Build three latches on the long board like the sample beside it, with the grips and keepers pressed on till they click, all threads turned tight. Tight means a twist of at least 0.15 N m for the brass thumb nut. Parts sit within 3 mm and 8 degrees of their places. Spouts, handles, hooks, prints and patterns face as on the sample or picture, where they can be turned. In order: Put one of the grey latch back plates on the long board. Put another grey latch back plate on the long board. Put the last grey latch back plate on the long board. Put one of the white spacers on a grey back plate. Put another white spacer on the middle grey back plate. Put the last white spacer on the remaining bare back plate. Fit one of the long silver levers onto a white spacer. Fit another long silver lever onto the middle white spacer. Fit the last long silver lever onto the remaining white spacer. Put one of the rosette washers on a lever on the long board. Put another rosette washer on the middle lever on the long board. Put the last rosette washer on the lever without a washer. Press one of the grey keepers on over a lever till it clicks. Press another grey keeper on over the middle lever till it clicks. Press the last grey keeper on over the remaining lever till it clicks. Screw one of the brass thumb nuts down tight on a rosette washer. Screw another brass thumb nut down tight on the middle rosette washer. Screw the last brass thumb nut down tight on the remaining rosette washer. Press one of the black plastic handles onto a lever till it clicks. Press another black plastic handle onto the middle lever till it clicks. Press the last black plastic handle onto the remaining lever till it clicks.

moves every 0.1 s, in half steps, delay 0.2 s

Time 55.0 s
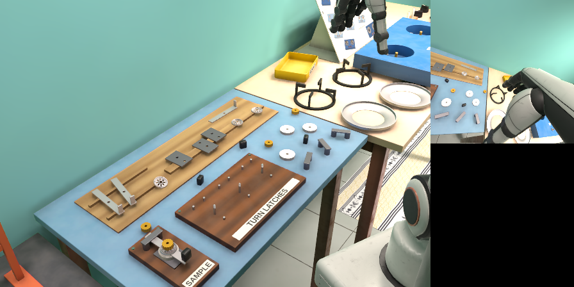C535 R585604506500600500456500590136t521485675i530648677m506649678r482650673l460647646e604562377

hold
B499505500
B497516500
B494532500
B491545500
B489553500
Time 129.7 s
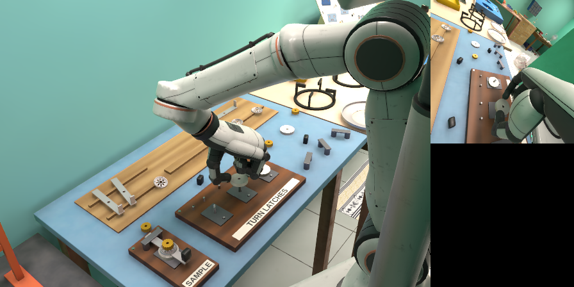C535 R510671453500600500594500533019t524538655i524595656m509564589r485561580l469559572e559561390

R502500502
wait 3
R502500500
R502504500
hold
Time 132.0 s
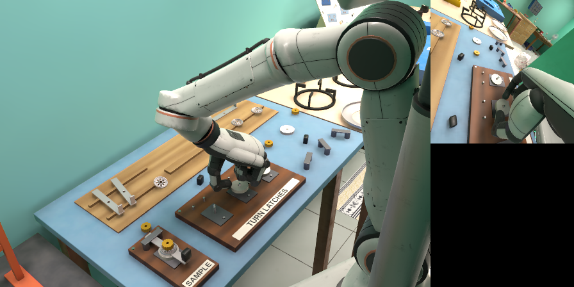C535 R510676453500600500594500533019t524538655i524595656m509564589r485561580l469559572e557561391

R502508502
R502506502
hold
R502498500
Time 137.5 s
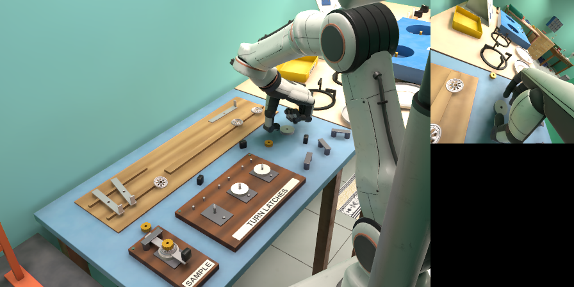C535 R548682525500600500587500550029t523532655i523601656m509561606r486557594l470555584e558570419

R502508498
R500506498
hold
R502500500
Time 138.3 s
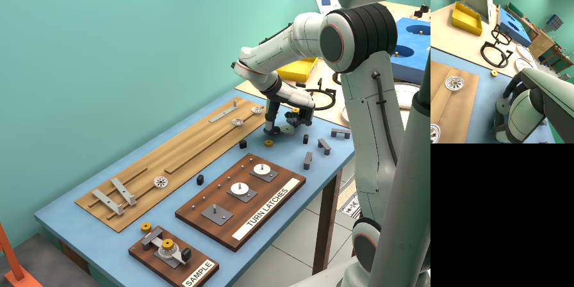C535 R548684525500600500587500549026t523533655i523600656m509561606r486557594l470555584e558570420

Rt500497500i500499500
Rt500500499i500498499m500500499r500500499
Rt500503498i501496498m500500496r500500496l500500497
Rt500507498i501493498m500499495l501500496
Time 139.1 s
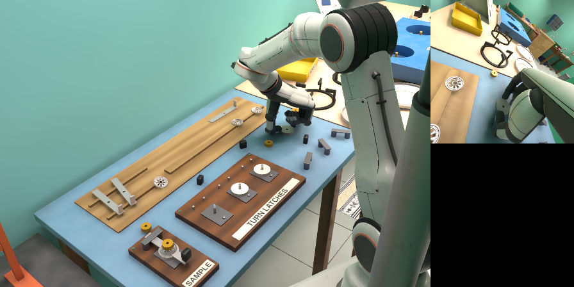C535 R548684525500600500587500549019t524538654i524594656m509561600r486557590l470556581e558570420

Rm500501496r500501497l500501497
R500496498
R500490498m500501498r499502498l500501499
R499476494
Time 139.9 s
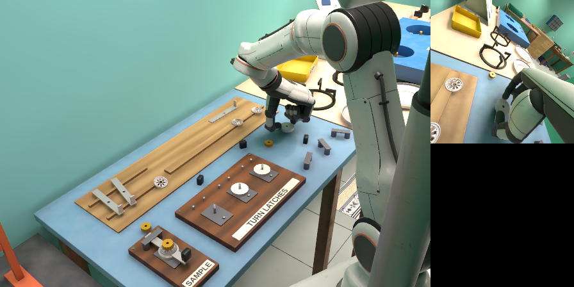C535 R547679523500600500587500549020t524537654i524594656m509563593r486559583l469558575e559569417

R450464413t501505499i501495499m500501498r500501498l500500498
R447478407498496498500t501506498i501495498r500501497l500501498
R444490406t501507498i501494498m500501498r500501498
R444496406498498500500i501493497m500500498
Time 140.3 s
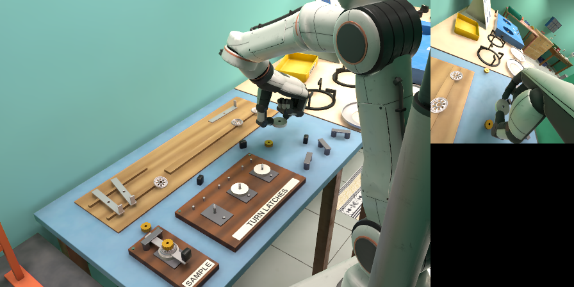C535 R539668509500600501586500550020t524537655i524594656m509563592r486560582l469559574e561563405

R446498405496498501500r500501499l501500499
R446498404496496501500t501509497i501492497m500500499
R446500404
R446500404
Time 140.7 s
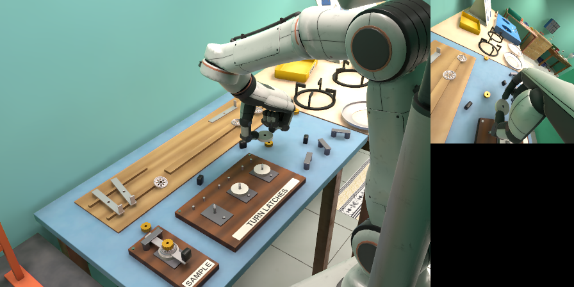C535 R527666489500600501585499552020t524537655i524594656m509564589r486561580l469559573e563561395

R446500405496498501500
R447500407496496501500
R444502404
R444504404496498501500
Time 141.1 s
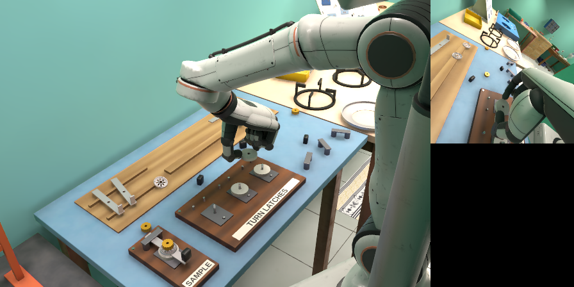C535 R515666469501600501584499554020t524538655i524594656m509564589r486561580l469559572e564560388

R446506405496496501500
R450508413
R459512425
R467514442496498501500
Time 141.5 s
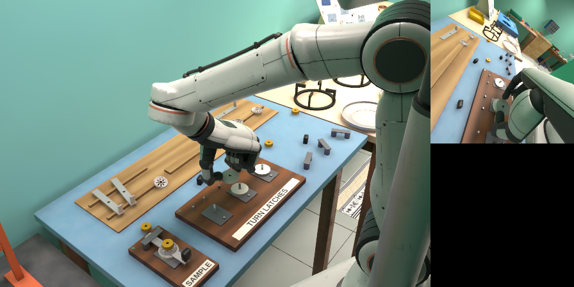C535 R503667448501600501583499556020t524538655i524594656m509564589r486561580l469559572e563560386

R479516462
R490514482
R499508494t500508498i501493498
Rt500506498i500495498
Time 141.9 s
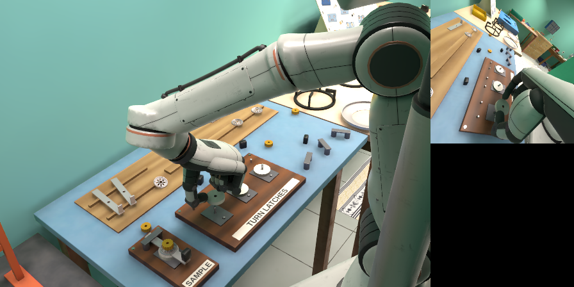C535 R495669435501600500582499557020t524538655i524594656m509564589r486561580l469559572e559560385

R502500500t500504499i500496499m500500501l500500501
Rm500500502r499499501
Rr500499502l501499502
R500504502m500499502
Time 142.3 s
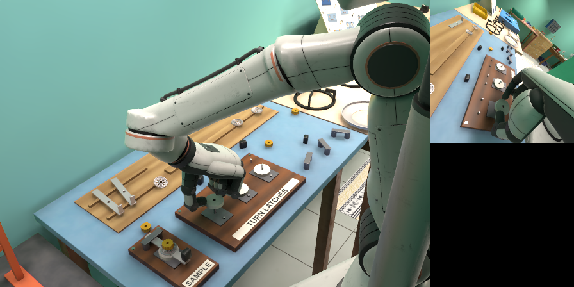C535 R495671434501600499582500557020t524538655i524594657m509564589r486561580l469559572e559560385

R501508504
R501506504
hold
R502500500
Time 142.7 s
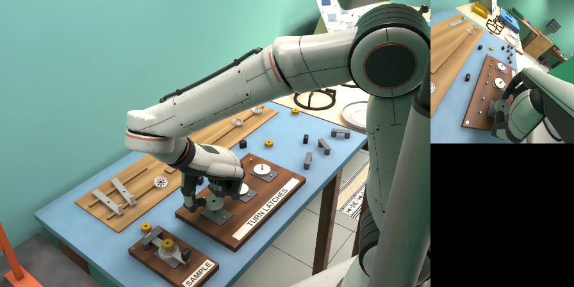C535 R494672435501600499582500557020t524538655i524594657m509563592r486560582l469558574e558561385

R502502500
R502504500
R502504500
R502504502
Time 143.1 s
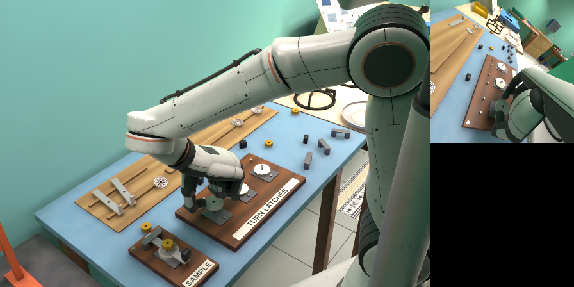C535 R494672435501600499582500557020t524538655i524594657m509563592r486560582l469558574e558561385

R502504502
R502506500
R502508500
R502510500
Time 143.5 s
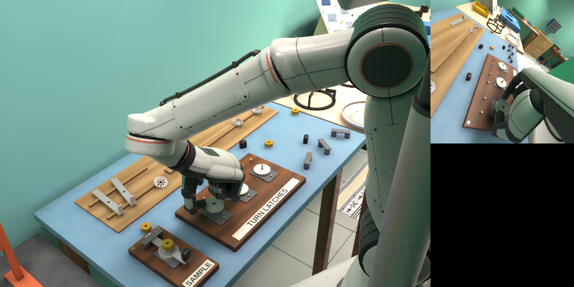C535 R494674435501600499582500557019t524538655i524594657m509563592r486560582l469558574e557561386

R502510500
R502510500
R502510500
R502510500
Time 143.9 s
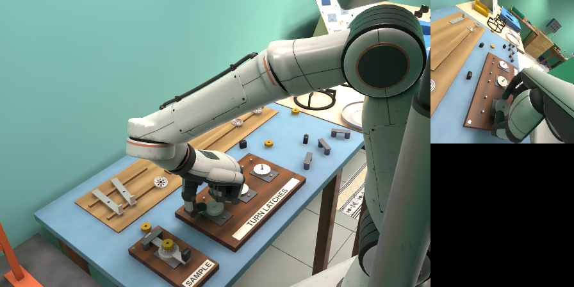C535 R494676435501600499582500557019t524538655i524594657m509563592r486560582l469558574e556561386

R502508500
R502508500
R502508500
hold
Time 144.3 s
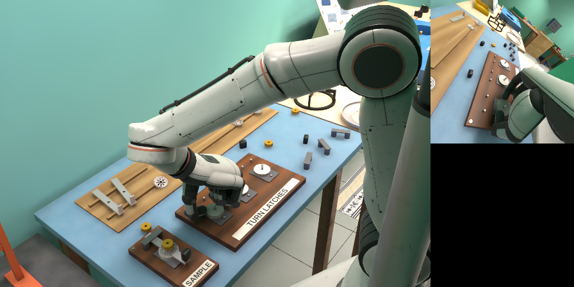C535 R494678435501600499582500557019t524538655i524594657m509563592r486560582l469558574e555561386

Ri501496498
Rt501505498i501495498m500501499r499501499
Rt501506498i501494498m500501498r499501498l500501499
Rt501505498i501495498
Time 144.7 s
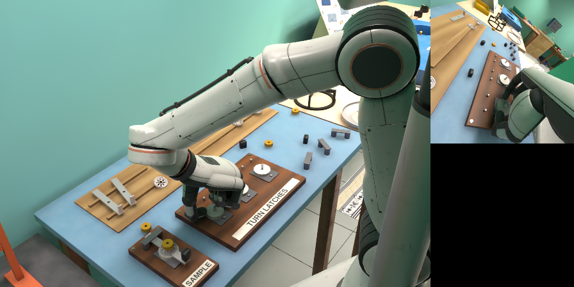C535 R494679435501600499582500557019t524538655i524594656m509563592r486560582l469558574e555561386

Rt500502499i500498499m500499500r501500500l501500500
Rt500499500i500501500m500499502r501499501l501499501
hold
R502498500t500497500i500502500
Rt499497500i499503500
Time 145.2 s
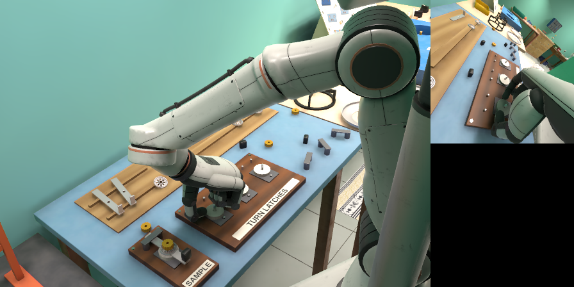C535 R494679435501600499582500557019t524538655i524594656m509563591r486560581l469559574e555561386

Rt499495501i499506500m500500501r500500501l500500501
Rt499496500m500499507r499500504l500498505
Rm500500509r499499505l500499505
Rm500500508r499499505l500499503
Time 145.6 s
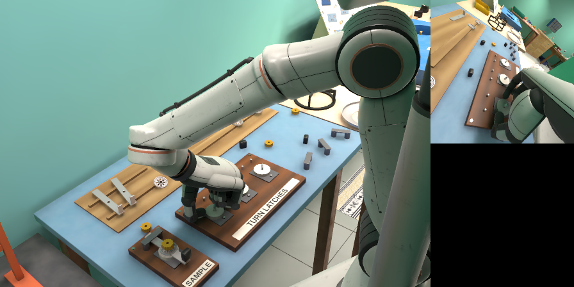C535 R494679435501600499582500557025t524534655i524598656m509563592r486560582l469558574e555561386

Rm500500506r500501504l501500502
Rr500500503l501500502
Rm500500502r500500503l501500502
R502490500l500500502
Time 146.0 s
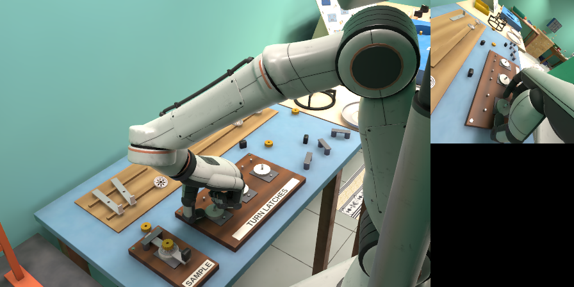C535 R494679435501600499582500557029t523532655i523601656m509562603r486559588l469557579e555561386

R498478502t500505500i500498500m500500501r500498504l501499504
R472470512t501508500i501492500
R438468526i501490500
R416478535500500500500i501495500
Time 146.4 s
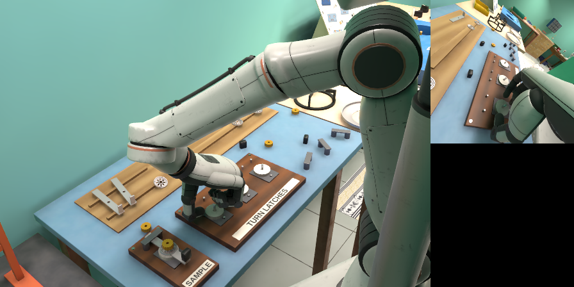C535 R494677435501600499582500557027t523533655i523601656m509562605r486558592l469556583e556561386

R406488539t500502500i500497500
R400494541502500502500
R402496540t500502500i500498500
R402498540t500499500
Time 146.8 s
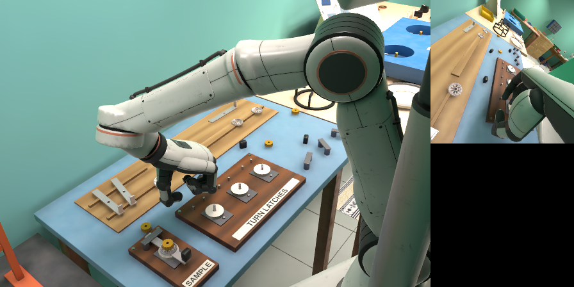C535 R478672442501600499582500557016t524540655i524592656m509562605r486557594l470556585e543565391

R402500540t500502499i500496499m500500498r500500498l500500498
R402504540t500499500i500499500m499500500r500500499l501500500
R404508540501500504500t500503499i500498499m499500500r500500499l500500499
R418520535t501501500i500501500m500500501r500500501l500500501
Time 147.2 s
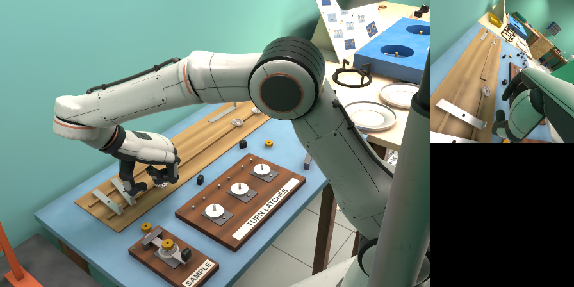C535 R456671450502600500583499556014t524541654i525590656m509562605r486557594l470556584e525576397

R439530528m500500501
R465530516t500500501i500501501
R485522507
R498512500
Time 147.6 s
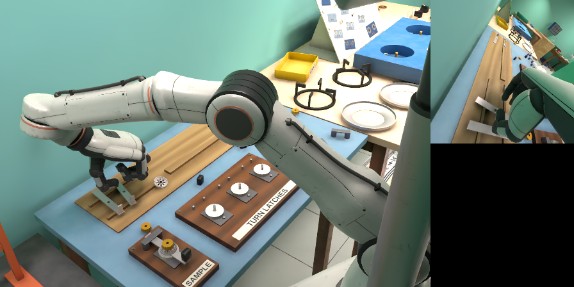C535 R439676457502600500583499556012t525542654i525590656m509562605r486557594l469555584e510592403

hold
hold
hold
hold
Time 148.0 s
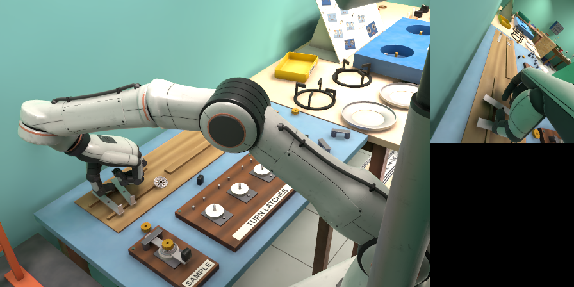C535 R436679458500600500583500556012t524542655i525590657m509562605r486557594l469556585e508594403

hold
hold
R502496502
hold
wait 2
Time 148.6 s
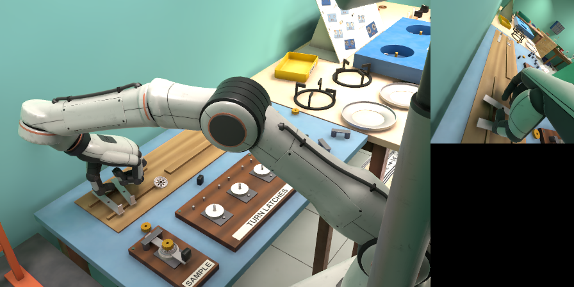C535 R436679459500600500583500556012t524542655i525590657m509562605r486557594l469556585e508594403

R504500499
R504504499
R502506500
R502506500
R502506500
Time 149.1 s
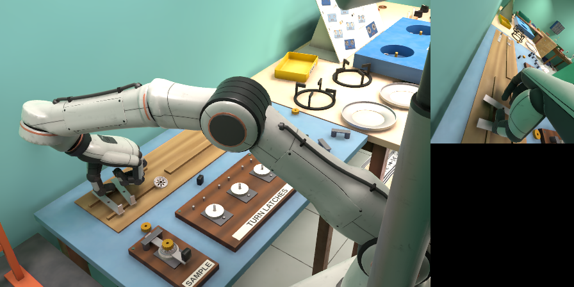C535 R436680459500600500583500556012t524542655i525590657m509562605r486557594l469556585e508594403

R504504499
R504502499
R502500500
R502500500
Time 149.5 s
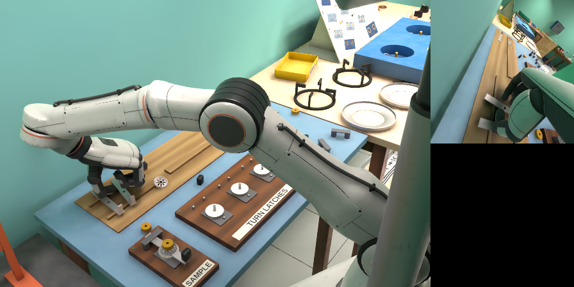C535 R437681459500600500583500556012t524542655i525590657m509562605r486557594l469556585e508594404

Rt500506500i500495500
hold
R502498498i500495500
Rt500502500i501494500
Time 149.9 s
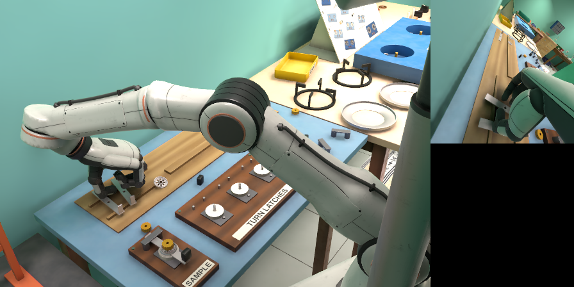C535 R437682459500600500583500556008t524546655i525588657m509562605r486557594l469556585e508594404

Rt500502500i501494500
Rt500503500i501494500
Rt500503500i500494500
Rt500502498i500496497m500500499r500500499l501500499
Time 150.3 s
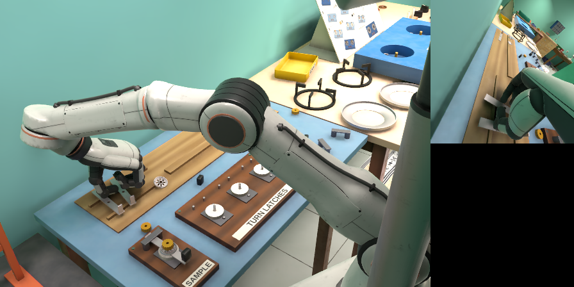C535 R436682459500600500583500556001t524549655i526582657m509562605r486557594l469556585e508594403

Rt501506496i501494495m500500496r500500496l501501497
Rt502510495i502491494m500500495l501501496
Rm500500495r500500496l501501496
Rt502511495i502490495m500500495r500500496l501501497
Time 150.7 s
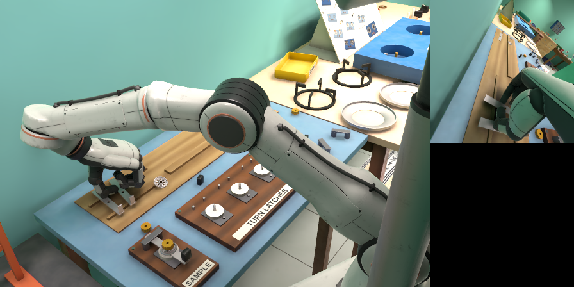C535 R436682459500600500583500556002t524548655i526581657m509562602r486557591l470556582e508594403

Rm500500496r500501496l501501497
Rt501511495m500500496r500501496l500501497
Rm500500496r500501496l500500497
R502496500m500500496r500501496l500501497
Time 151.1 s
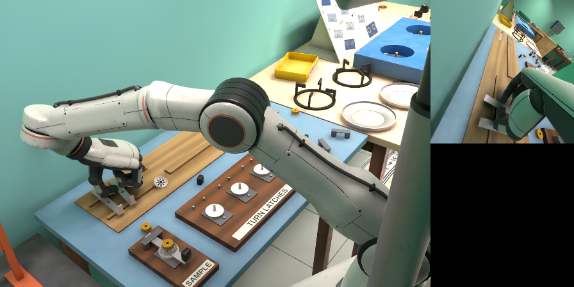C535 R436682459500600500583500556001t524548655i526581657m509562596r486558586l470558578e508594403

R502490500m500501496r500501496l500501497
R508476498
R515458495500498500500m500502498r499502498l500501498
R532446487500496500500
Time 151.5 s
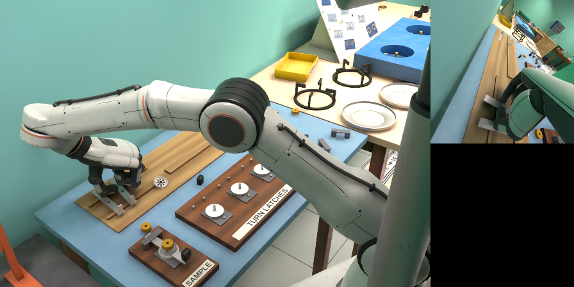C535 R436681459500600500583500556002t524548655i526581657m509562591r486559581l469559574e508594403

R556448477500494500500
R577456470500492500500
R587470466500492500500
R591482465500492498500
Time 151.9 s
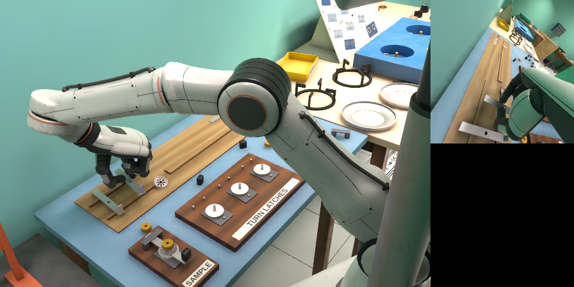C535 R445671455499600500580500560003t524548655i526580657m509564590r486560580l469560572e516585400

R591490465500492498500
R592496463500492498500
R594498463500492498500
R592500463499492496500
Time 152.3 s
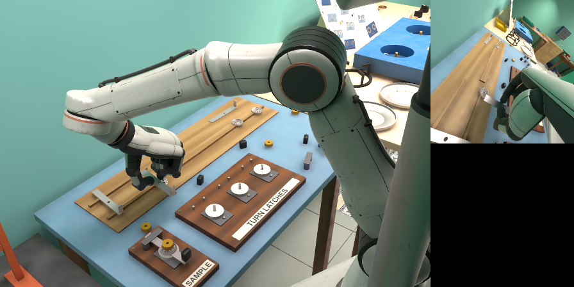C535 R464668448498600500576501565003t524548655i526580657m509564590r486560580l469560572e534570394

R591504465499492496500
R583508467500494498500
R572512472500494498500
R553512480
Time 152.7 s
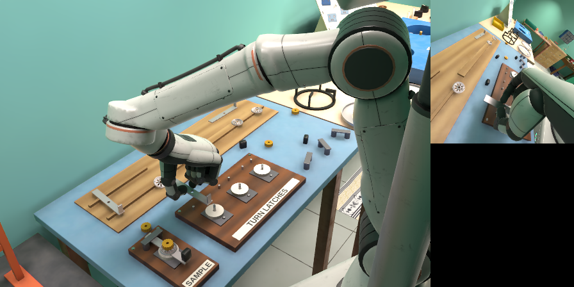C535 R483668440499600500572501570003t524548655i526581657m509564590r486560580l469560572e552562387

R530514489500498498500
R513512495
hold
R502500500500500498500
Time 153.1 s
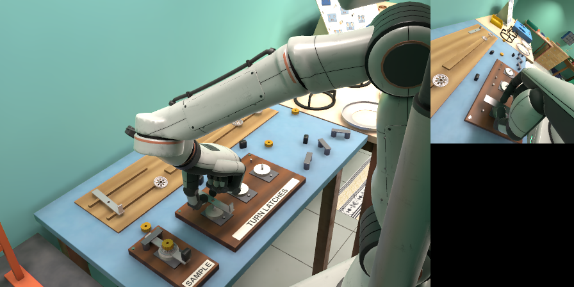C535 R493672436499600500570501572003t524548655i526581657m509564590r486560580l469560572e563560384

hold
R502498502
hold
hold
hold
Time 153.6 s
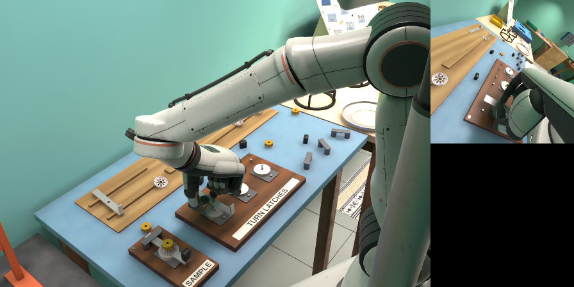C535 R493672436500600500570500572003t524548655i526580657m509564590r486560580l469560572e562560384

hold
R502500502
R502504502500496500500t502512495i501491496m500500499r500501499
R502504502
R502502502
hold
R502502500
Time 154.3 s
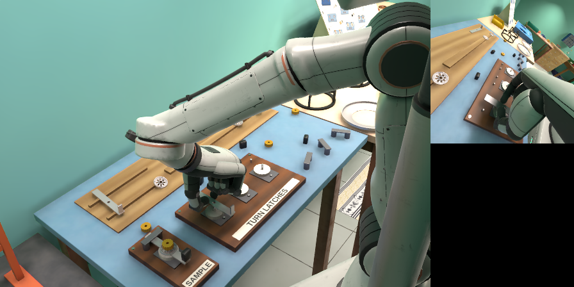C535 R493673436500600500568500573002t524549655i526581658m509564589r486561579l469560572e562560384

R502504500
hold
R502502502
R502502502
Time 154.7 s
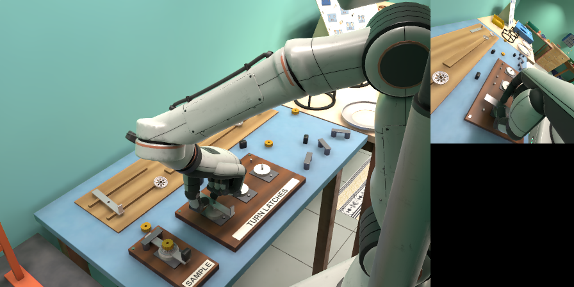C535 R493674436500600500568500573002t524549655i525581658m509564589r486561579l469560572e562560384

R502504500
R502506500
R502506502
R502506502
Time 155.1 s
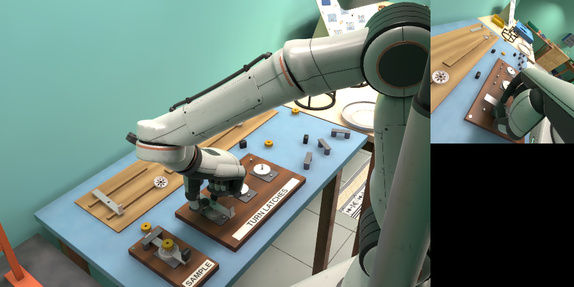C535 R493674436500600500568500573002t524549655i525581658m509564589r486561579l469560572e562560384

R502506500
R502508500
R500508502
R500506502
